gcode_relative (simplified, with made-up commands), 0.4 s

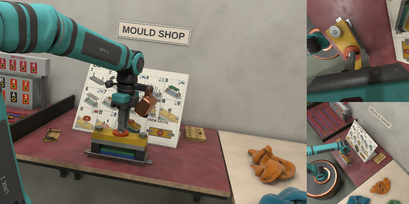R 470 14 115, 0 0 -100, 100 7 0, 17. Base. Camera -311 -484 444, 87 43 -24, 47 -88 11

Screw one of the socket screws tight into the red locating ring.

G91 G1 X0.1 Y-0.5 Z0.5 A0.0 B-0.3 C47.9 S16.9
